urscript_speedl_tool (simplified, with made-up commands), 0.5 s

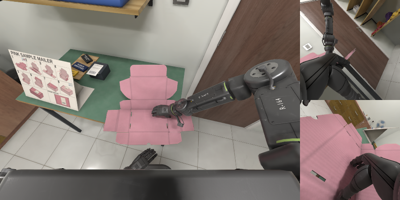R 69 646 314, 1 98 22, -99 -2 13, 81, tips 13 -14 101, 17 88 104, 4 89 105, -11 90 102, -24 89 85. L -2 685 75, 44 82 37, -63 57 -53, 81, tips 13 14 101, 17 -88 105, 3 -89 105, -10 -90 102, -24 -88 86. Base. Head 0 56. Camera 1438, 0 83 56, 100 0 0

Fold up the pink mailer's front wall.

right: speedl(in_tool([0.006, -0.001, 0.009, 0.00, 0.00, 0.00]), a=5)
right: rq_move(13)
right: set_thumb([0.001, 0.003, 0.001])
right: set_index([0.000, 0.000, 0.000])
right: set_middle([0.000, 0.000, 0.000])
right: set_ring([0.000, 0.000, 0.000])
right: set_little([0.000, 0.000, 0.000])
left: speedl(in_tool([-0.041, -0.072, -0.015, 0.00, -0.03, -0.04]), a=5)
left: rq_move(0)
left: set_thumb([0.000, 0.000, 0.000])
left: set_index([0.000, 0.000, 0.000])
left: set_middle([0.000, 0.000, 0.000])
left: set_ring([0.000, 0.000, 0.000])
left: set_little([0.000, -0.001, 0.001])
set_base([0.000, 0.000, 0.000])
set_head([0.00, 0.00])
